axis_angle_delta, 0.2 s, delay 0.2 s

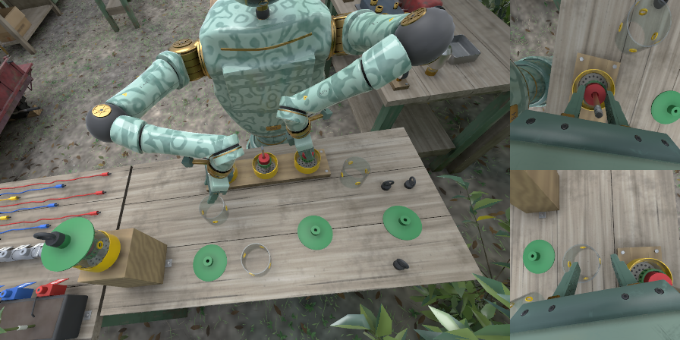R 429 -233 934, 8 -46 -88, -99 -17 1, 57. L 320 99 922, 0 26 -97, 100 0 0, 36. Base. Camera 758 -33 1581, -51 -7 -86, 8 99 -12

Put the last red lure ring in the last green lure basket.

right position: 0.0 0.0 0.0
left position: -0.1 0.0 -0.1; gripper: 5.6
base: 0.0 0.0 0.0
